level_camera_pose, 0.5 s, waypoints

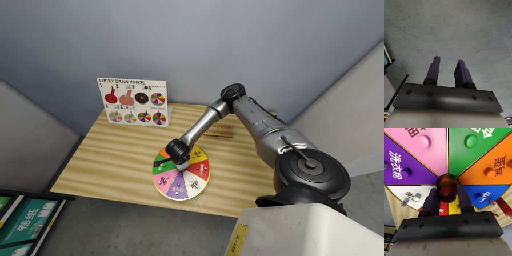R -57 643 202, 0 100 0, -45 0 89, 39. L -351 550 -232, 0 100 0, 100 0 -6, 34. Base. Head -56 57. Camera 738, 0 83 55, 100 0 0
R486661301500600500455500589039 L412638192500600500600500494034 B500500500 E500500

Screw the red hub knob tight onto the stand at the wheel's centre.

R486661301500600500456500590021
